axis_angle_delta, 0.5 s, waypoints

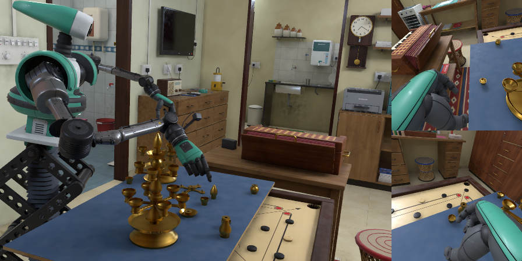R 600 -303 176, 46 11 -88, 30 -95 4, 34, tips 15 13 124, 14 81 125, 7 43 74, -10 41 66, -21 39 60. L 459 303 254, 0 -36 -93, -100 0 -1, 28, tips 15 -17 124, 15 -77 125, 6 -43 74, -10 -40 66, -21 -39 59. Base. Camera 458 -1562 581, 8 98 -20, 100 -7 6

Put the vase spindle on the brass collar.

right position: 4.2 -12.2 -3.1; rotation: 0.06 -0.05 -1.00 33.8; gripper: 3.4; thumb: 0.0 0.0 0.0; index: 0.0 0.0 0.0; middle: 0.0 0.0 0.0; ring: 0.0 0.0 0.0; little: 0.0 0.0 0.0
left position: 0.0 0.0 0.0; rotation: -0.84 0.32 -0.43 0.1; gripper: 2.9; thumb: 0.0 0.0 0.0; index: 0.0 0.0 0.0; middle: 0.0 0.0 0.0; ring: 0.0 0.0 0.0; little: 0.0 0.0 0.0
base: 0.0 0.0 0.0
